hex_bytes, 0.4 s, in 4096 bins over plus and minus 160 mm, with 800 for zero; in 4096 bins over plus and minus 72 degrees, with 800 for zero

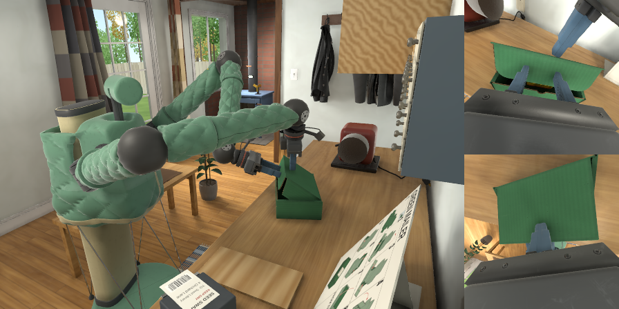R 201 416 1007, 3 98 21, -12 21 -97, 0. L 151 446 1038, 93 35 -11, -12 0 -99, 50. Base. Camera 570, -1 34 94, 100 4 0

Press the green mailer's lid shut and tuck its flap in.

7E7810826800800800FFE7C080081A8008008008B0800800800
